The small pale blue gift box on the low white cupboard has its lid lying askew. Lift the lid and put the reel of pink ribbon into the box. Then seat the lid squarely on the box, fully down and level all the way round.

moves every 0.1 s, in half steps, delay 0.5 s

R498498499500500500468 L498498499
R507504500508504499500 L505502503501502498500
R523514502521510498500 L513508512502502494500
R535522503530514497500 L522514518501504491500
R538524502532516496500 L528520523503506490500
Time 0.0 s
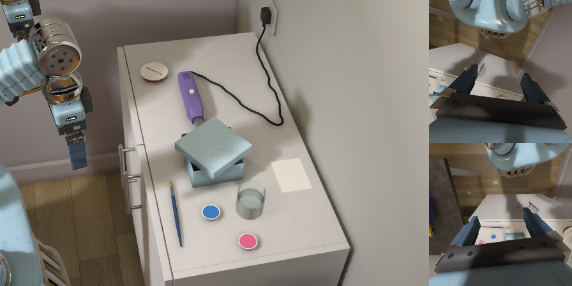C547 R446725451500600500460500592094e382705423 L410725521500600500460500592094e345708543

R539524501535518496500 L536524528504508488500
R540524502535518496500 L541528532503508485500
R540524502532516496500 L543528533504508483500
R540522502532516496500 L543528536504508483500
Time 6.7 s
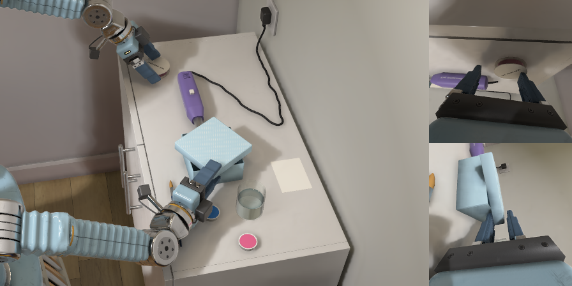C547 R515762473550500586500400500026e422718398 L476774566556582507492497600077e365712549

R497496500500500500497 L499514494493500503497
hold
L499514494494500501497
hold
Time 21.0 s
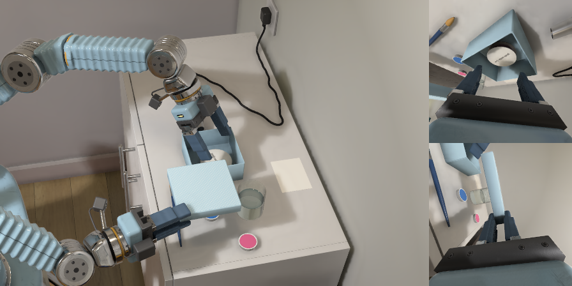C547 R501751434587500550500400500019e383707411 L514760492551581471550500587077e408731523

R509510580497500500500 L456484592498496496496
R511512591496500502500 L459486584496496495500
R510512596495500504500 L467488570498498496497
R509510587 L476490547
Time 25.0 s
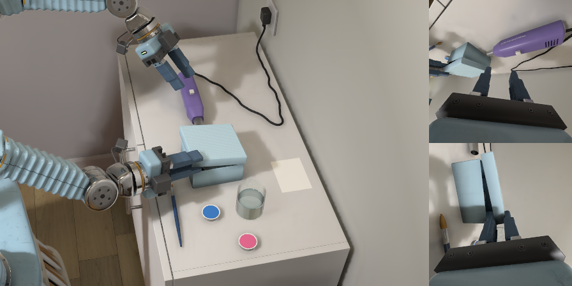C547 R506759476586517548510402517020e390705430 L496752531560574470545500590040e381717546

R496494495483500510500 L520486455498492499500
R494496488488500506500 L518486454498492499500
R492498484 L521486454500494500500
R485496480 L520486455500494500500
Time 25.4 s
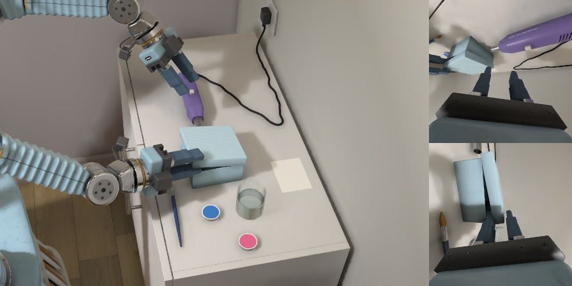C547 R506759476585523547513404523026e388705432 L500750523561574473541500591040e385717542

R485494477 L520486455500494500500
R484494478 L518486454500494500500
R488496482 L519488460500494500500
R493494490 L511492474
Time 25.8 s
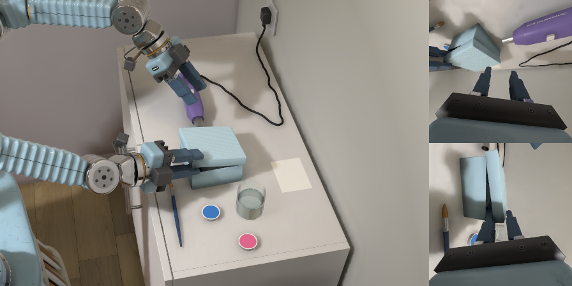C547 R505758474584531545518407531026e386705428 L505748513563574476536500593040e389718535

L503494490501498498500
hold
hold
hold
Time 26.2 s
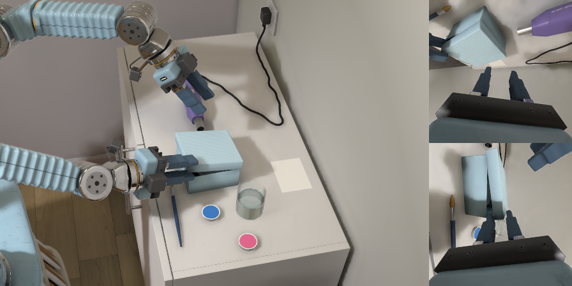C547 R502758469584531545518407531026e383705425 L509746504563575479532500595040e395721528

hold
hold
L508510489498496499500
L519526477498494499500
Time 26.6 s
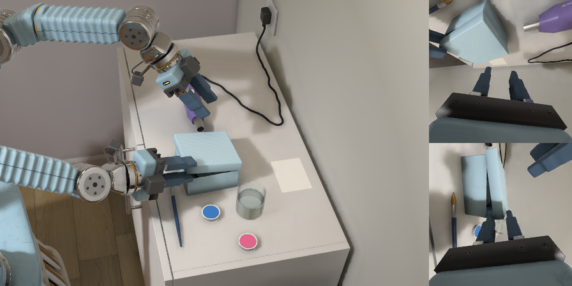C547 R502758469584531545518407531026e383705424 L510746502564574480531500595040e396721527

L526538467500492500500e523516465
L529540467500490500500
L523536472500490500500
L513532482
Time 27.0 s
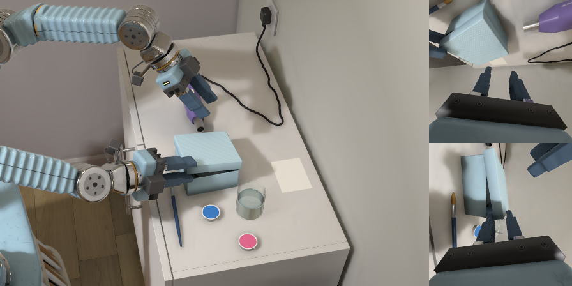C547 R502758469584531545518407531026e383705424 L511747502564574480530500595040e396721526

L504522491
L500516500
hold
hold
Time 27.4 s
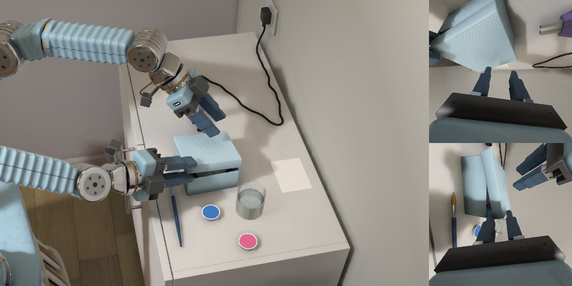C547 R502758469584531545518407531026e383705424 L516756495565574484523500597040e401725519

hold
R493496493 L497502500
R488496482
R484496471
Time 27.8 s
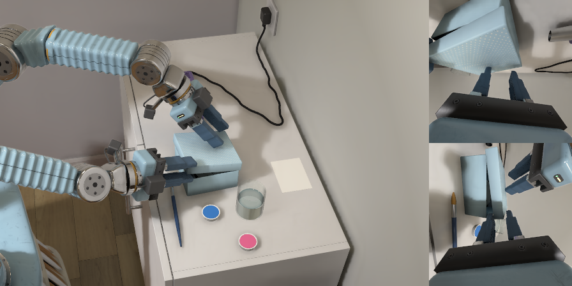C547 R502758469584531545518407531026e383705424 L517759494565574484523500597040e401725519

R480496463
R474488450
R471482435 L497494500
R468478425 L497480500
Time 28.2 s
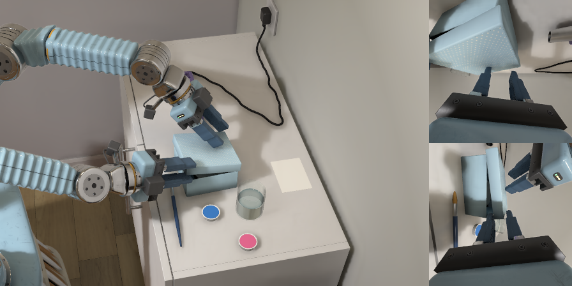C547 R501758467584531545518407531026e381705423 L517759494565574484523500597040e401725519

R468476425 L497468498
R473480439 L488466482498502499500
R480486456 L478470465498506499500
R487492476 L471476452500508500500
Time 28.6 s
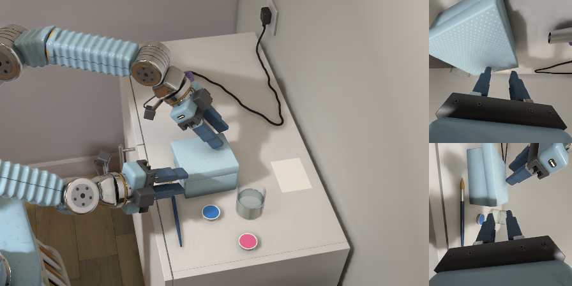C547 R496756456584531545518406531026e374706418 L517760494565574485523500597040e401725519

L468484448500510500500
L471490452500510500500
L477492464500508500500
L488494479
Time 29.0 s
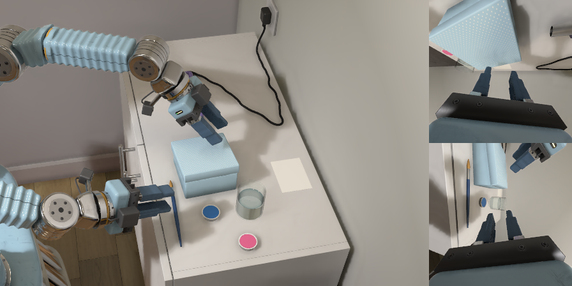C547 R491753443584531545518406531026e366708416 L515754490565574483525501597040e400724517

hold
L497496500
hold
hold
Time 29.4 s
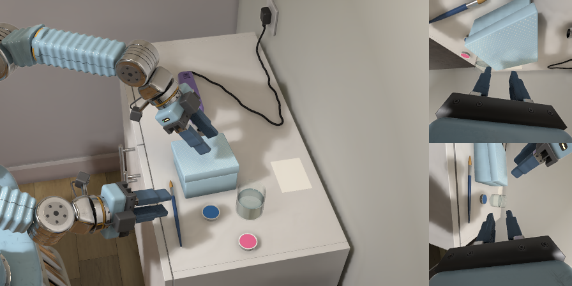C547 R490753442584531545518407531026e365708416 L510752480564574479531500595040e397722515

hold
L493500524
L488504548
L483506569
L480510576
L478510585
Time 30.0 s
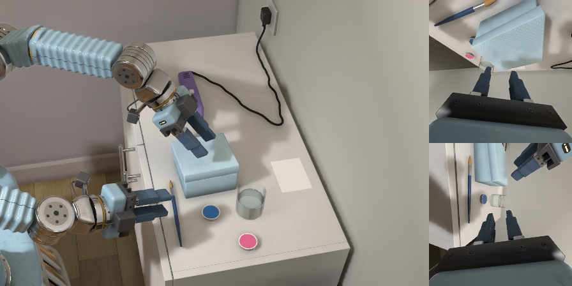C547 R490753442584531545518407531026e365708416 L509752479563574479531500595040e397722515

L479512584
L482524573
L485536558
L490550535
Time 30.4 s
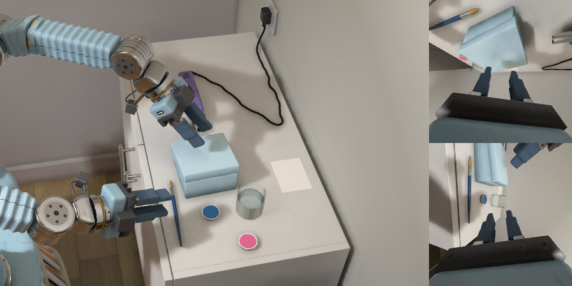C547 R490753442584531545518407531026e365708416 L506754492564574479531500595040e392718523

L495554514
L499542494
R498496499 L501526488
L503510485
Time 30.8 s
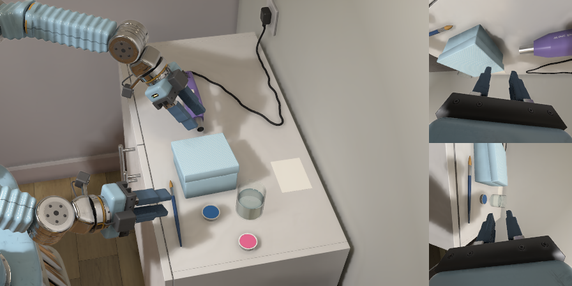C547 R490753442584531545518407531026e365708416 L503759507564574478532501595040e387716533

L502502487
L501496491
L500496493
hold
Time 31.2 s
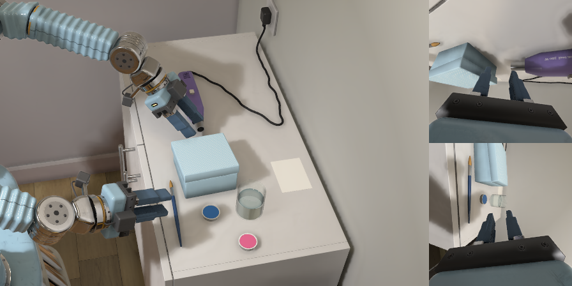C547 R490753442584531545518407531026e365708416 L503769507564574479531501595040e387716533

L498494499
L495486507
L492474514
L495452511
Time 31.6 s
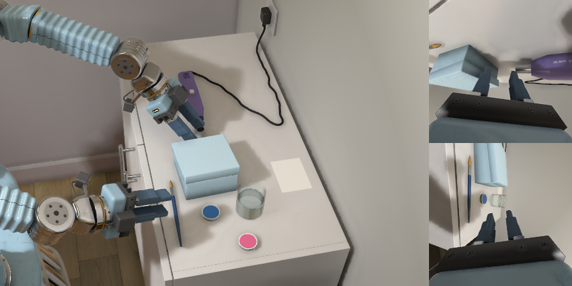C547 R490753442584531545518407531026e365708416 L504770505563574479531501595040e388717532

L500438500
L508446471
L517464446
L522480427
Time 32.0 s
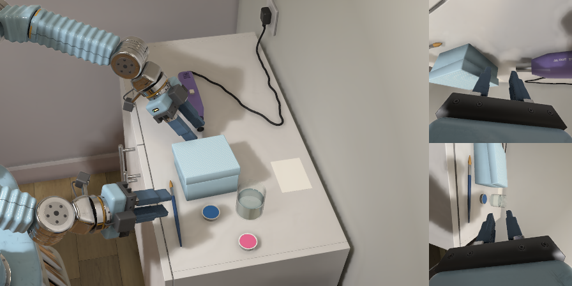C547 R490753442584531545518407531026e365708416 L503767506563574479531500595040e387716533

L523490423
L523492423
L524492426
L519494435
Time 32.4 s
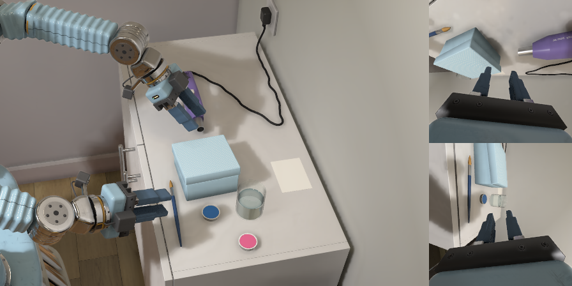C547 R490753442584531545518407531026e365708416 L505757501563574479531501595040e389717529

L513496450
L507494473
hold
hold
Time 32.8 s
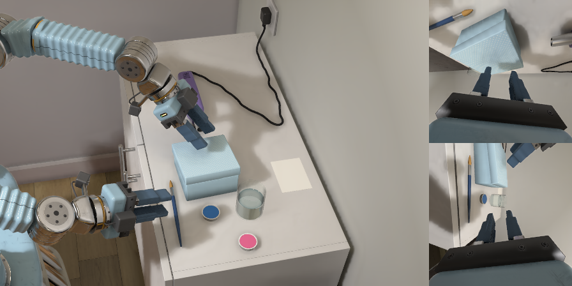C547 R490753442584531545518407531026e365708416 L511756485563574479531500595040e397722519

L497498500
hold
hold
hold
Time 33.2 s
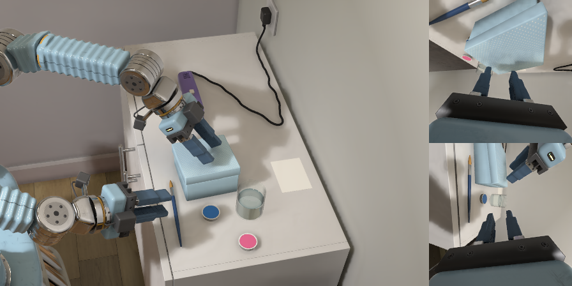C547 R490753442584531545518407531026e365708416 L513756478563574479531500595040e400724514

R513506509499492504497 L492496521
R529516518497484510500 L484498543
R541522525497476515497 L479500564
R546526528497472518500 L474500570
R551530529497472518497 L473498579
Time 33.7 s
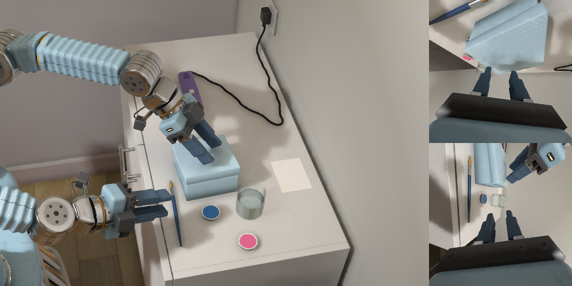C547 R490753442584531545518407531026e365708416 L513756478564574479531500595040e400724514

R551532529497472518500 L472500576
R548532532497472518497 L474506575
R546534535497474518500 L477516567
R537532541498480513497 L483534544
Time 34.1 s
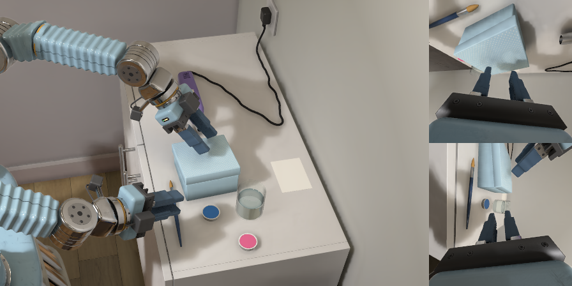C547 R499758447572540557522409536020e381707411 L509756490564574479531500595040e394720522

R527528544499486509500 L490548520
R520524541499492504497 L495548507
R514520539500494503500 L498538503
R505510531499496502497 L497520500
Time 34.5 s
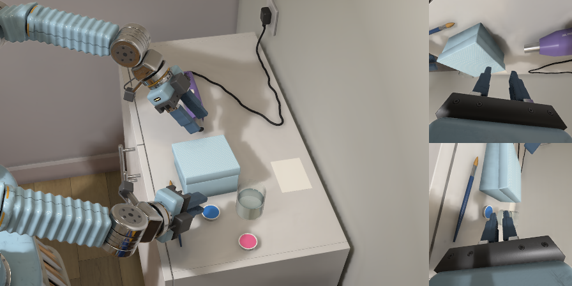C547 R510766453553550569527414543014e403710403 L504758505564574479531500595040e388716532

R500502524500500500500
R496498519 L497498500
R494498515
R492496514
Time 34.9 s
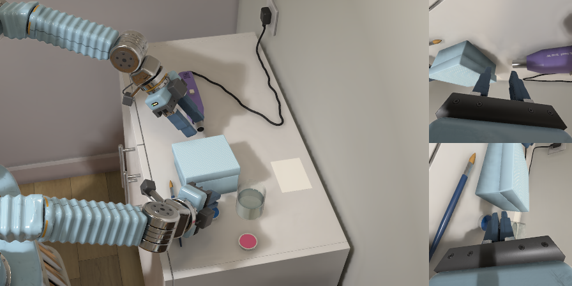C547 R515772462545553572528415545007e415715400 L503768508564574479531500595040e387716534

R492496514
hold
R497496505
hold
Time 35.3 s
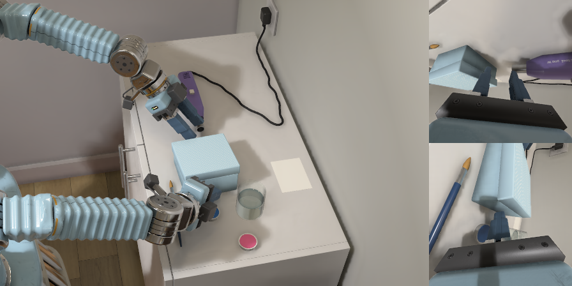C547 R515773466544553572528415545000e416715401 L503769508564574479531500595040e387717534

hold
hold
hold
L495482507
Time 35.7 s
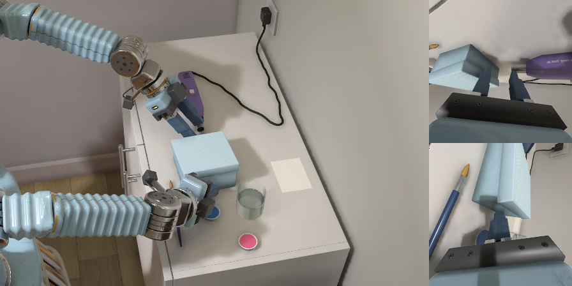C547 R514773468545553572528415545000e416715401 L503769508564574479531500595040e387717534

L495464511
L499442502
L506432482
L517448453
L526474433
L531488419
L529492418
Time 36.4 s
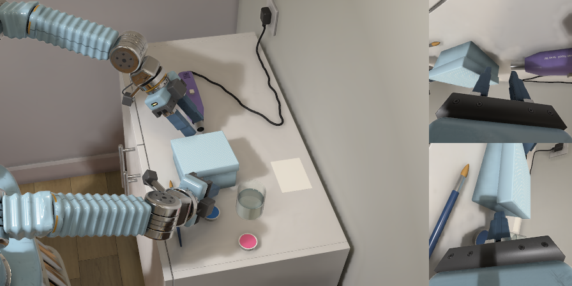C547 R514773468544553572528415545000e416715401 L503765509563574479531501595040e386716534

L528494419
L525498427
L517510453
L506522477
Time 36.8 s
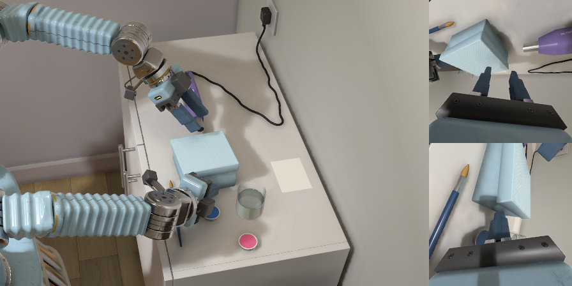C547 R514773468544553572528415545000e416715401 L507756498563574479531501595040e393719526

L499522494
L498520499
L498516499
L498516499
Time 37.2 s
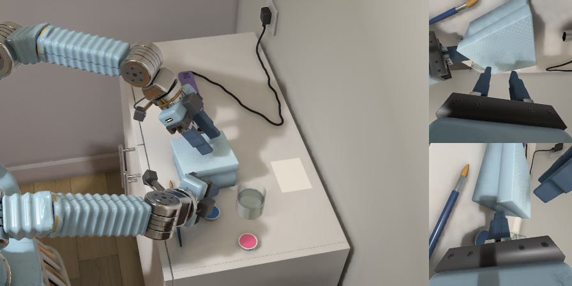C547 R514773468545553572528415545000e416715401 L513756482563575479531500595040e400724516

L497508500
L497504500
hold
L499504502
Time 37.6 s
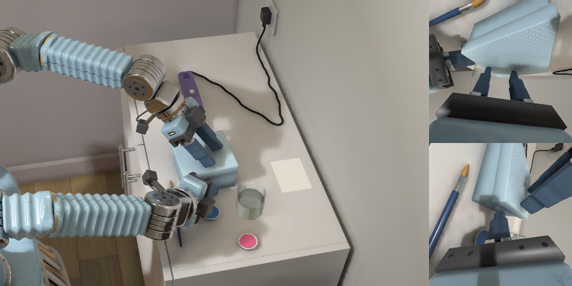C547 R514773468545553572528415545000e416715401 L514761480564574479531500595040e400724516

hold
L499510502
L499514502
L499516502
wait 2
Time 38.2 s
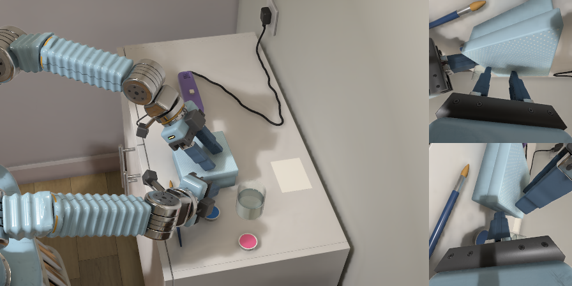C547 R514773468544553572528415545000e416715401 L514763480564574479531500595040e400724516

R500494486 L499498502
R498486469 L499480504
R485468455 L492460521500502503500
R472448450 L480446542500504500540
R464436447 L467456567500506500540e471474541
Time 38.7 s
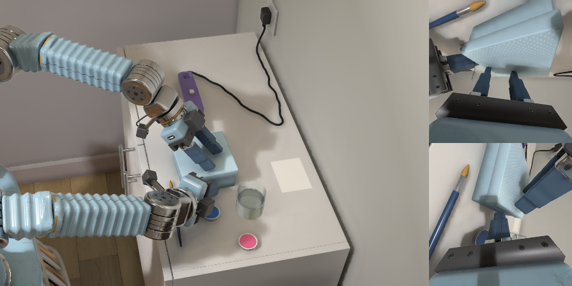C547 R514773468545553572528415545000e416715401 L514763480565573478531500595040e399724516

R466434448500498500540 L461476582500508500540e462472554
R467428454500498500540 L458484593500510500532
R468424465500500500540 L456486592500510503500
R473430473500500500540 L458486590500510503500
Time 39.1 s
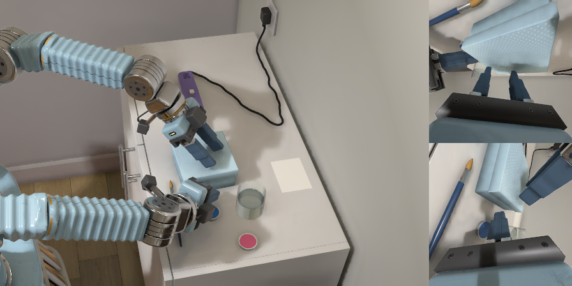C547 R512769461545553572528415545000e410713401 L513758483563574478532500595041e399723519

R480446480500500500540 L458486586500510500500
R490470490500500500540 L465488573500508500500
R496488499500500500535 L472490556
R499496502 L485494531502502501500
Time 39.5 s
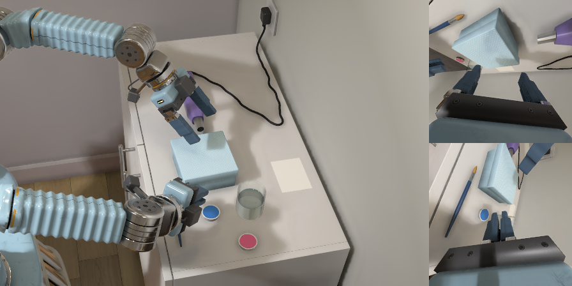C547 R505755451544553572527415545023e399709404 L505753500562574474538500592094e390718531

hold
L497496500
hold
hold
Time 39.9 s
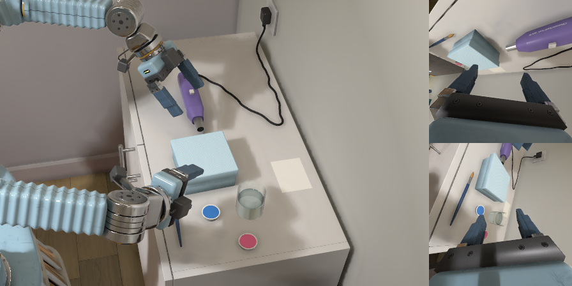C547 R502746447544553572527415545080e396708405 L497751517560575471544500590094e382716541

hold
hold
hold
hold
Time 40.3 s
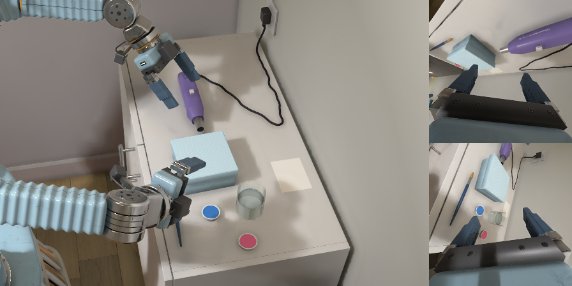C547 R502746447544553572528415545094e396708405 L496751519559575471544500590094e382716541

hold
hold
hold
hold
